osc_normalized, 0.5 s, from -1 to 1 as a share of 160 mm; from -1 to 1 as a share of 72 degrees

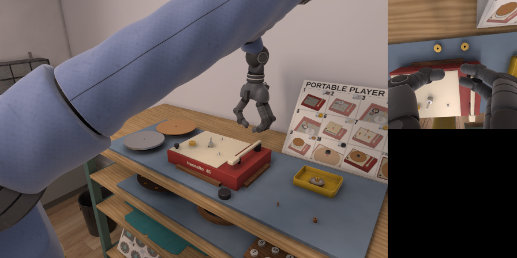R 861 -217 116, -2 1 -100, -16 -99 -1, 30, tips 0 -27 158, 15 25 160, -15 25 160. Base. Camera 29 -657 506, 69 61 -39, 65 -76 -3

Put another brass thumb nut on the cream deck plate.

[0.244, -0.233, -0.429, -0.001, -0.003, 0.099, 0.61, 0.000, 0.000, 0.000, 0.000, 0.000, 0.000, 0.000, 0.000, 0.000, 0.000, 0.000, 0.000]
